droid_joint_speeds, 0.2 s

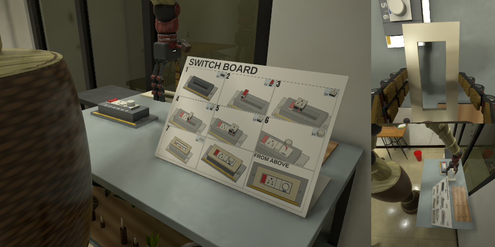R joints -1 45 31 67 -1 37 -77, 706 11 111, 0 -1 -100, 98 -20 0, 93. Torso joints 372. Base. Camera -180 -470 399, 84 40 -37, 42 -91 0

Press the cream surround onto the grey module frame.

[-0.42, 0.01, -0.01, 0.00, -0.01, 0.04, 0.41, 0.38, 0.000, 0.000, 0.000, 0.00]
